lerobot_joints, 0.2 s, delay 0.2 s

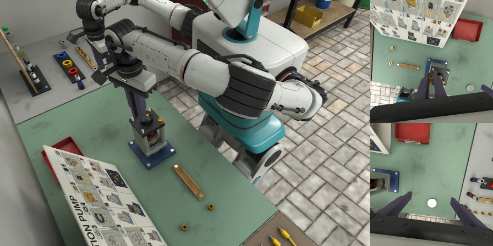R joints 118 75 -102 114 -77 101 -142, 378 -361 192, 0 1 -100, 4 -100 -1, 128. L joints 125 5 -101 84 125 -87 97, 402 -40 261, 0 -1 -100, 38 -93 1, 14. Torso joints 340. Base. Camera 574 458 815, -36 -54 -76, -82 57 -1
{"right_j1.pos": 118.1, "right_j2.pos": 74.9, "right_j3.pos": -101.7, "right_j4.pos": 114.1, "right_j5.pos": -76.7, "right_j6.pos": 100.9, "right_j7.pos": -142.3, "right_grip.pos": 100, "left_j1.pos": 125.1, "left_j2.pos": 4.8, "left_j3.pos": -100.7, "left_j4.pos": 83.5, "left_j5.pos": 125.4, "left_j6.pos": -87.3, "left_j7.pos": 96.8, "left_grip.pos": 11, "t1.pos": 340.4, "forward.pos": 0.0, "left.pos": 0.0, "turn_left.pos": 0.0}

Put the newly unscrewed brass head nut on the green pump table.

{"right_j1.pos": 118.1, "right_j2.pos": 74.8, "right_j3.pos": -101.7, "right_j4.pos": 114.2, "right_j5.pos": -76.8, "right_j6.pos": 100.9, "right_j7.pos": -142.2, "right_grip.pos": 100, "left_j1.pos": 121.4, "left_j2.pos": 23.2, "left_j3.pos": -103.2, "left_j4.pos": 101.7, "left_j5.pos": 118.2, "left_j6.pos": -84.9, "left_j7.pos": 82.3, "left_grip.pos": 0, "t1.pos": 340.8, "forward.pos": -0.1, "left.pos": 0.0, "turn_left.pos": 0.0}
